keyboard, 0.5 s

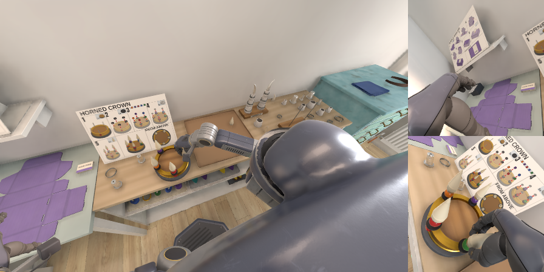R -94 587 349, 0 100 -1, -86 0 50, 19, tips 11 30 124, 24 62 125, 6 65 125, -10 42 56, -22 41 51. L -485 433 22, -46 83 33, 67 56 -49, 96, tips 15 12 123, 21 -106 124, 4 -106 125, -13 -107 122, -28 -104 102. Base. Head -37 52. Camera 697, 0 78 62, 100 0 0

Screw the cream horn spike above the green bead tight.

R> a1 e27 x15 thumb 1 0 0 middle 0 -1 -1 ring -1 1 -1 little 0 1 0
